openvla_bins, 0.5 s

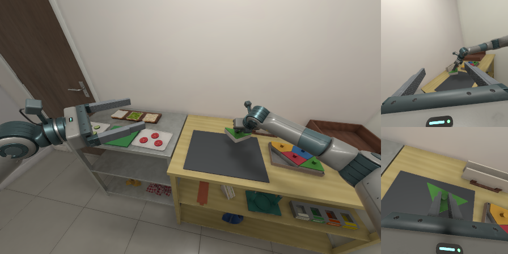R 284 19 824, 3 24 97, 100 3 -3, 20. L -183 -45 445, 82 -29 49, 56 61 -57, 128. Camera 669, 0 -79 -61

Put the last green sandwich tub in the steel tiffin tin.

217 154 97 128 182 171 0 128 128 128 128 128 128 255
